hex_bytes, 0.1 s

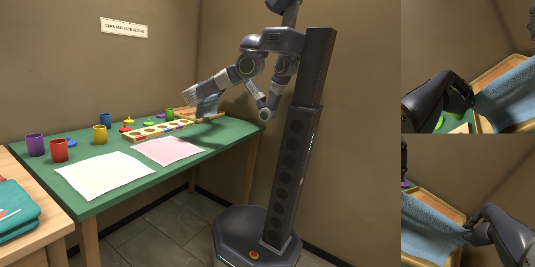R 141 249 1605, -32 93 20, -71 -37 60, 8, tips 12 37 125, 22 52 126, 4 69 125, -13 53 121, -28 55 109. L 13 249 1452, -26 93 27, 71 37 -60, 4, tips 15 -35 125, 21 -54 126, 4 -55 126, -13 -47 122, -28 -50 109. Base. Camera 417, 2 33 94, 100 -7 0

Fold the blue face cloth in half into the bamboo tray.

7FE845867800800800FFF8008008008008008008008008008008008008008008007FC7B98757D47FD801FE4800800800800800800800800800800800800800800800800800800
